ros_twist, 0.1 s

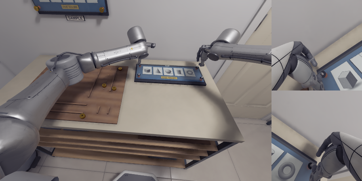R 817 -330 68, 1 0 -100, 100 3 1, 14, tips 16 30 122, 18 72 124, 7 46 80, -11 43 71. L 806 53 65, 0 0 -100, -100 -3 0, 13, tips 16 -30 122, 18 -72 124, 7 -47 80, -11 -43 71. Base. Camera 135 7 519, 66 7 -75, 11 -99 0

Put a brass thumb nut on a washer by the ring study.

right_twist: {linear: {x: -0.010, y: 0.008, z: 0.038}, angular: {x: 0.00, y: 0.00, z: 0.00}}
right_gripper: {position: 0.014}
right_thumb: {thumb_x: 0.000, thumb_y: 0.000, thumb_z: 0.000}
right_index: {index_x: 0.000, index_y: 0.000, index_z: 0.000}
right_middle: {middle_x: 0.000, middle_y: 0.000, middle_z: 0.000}
right_ring: {ring_x: 0.000, ring_y: 0.000, ring_z: 0.000}
left_twist: {linear: {x: -0.001, y: -0.004, z: 0.050}, angular: {x: 0.00, y: 0.00, z: 0.00}}
left_gripper: {position: 0.013}
left_thumb: {thumb_x: 0.000, thumb_y: 0.000, thumb_z: 0.000}
left_index: {index_x: 0.000, index_y: 0.000, index_z: 0.000}
left_middle: {middle_x: 0.000, middle_y: 0.000, middle_z: 0.000}
left_ring: {ring_x: 0.000, ring_y: 0.000, ring_z: 0.000}
cmd_vel: {linear: {x: 0.000, y: 0.000}, angular: {z: 0.00}}
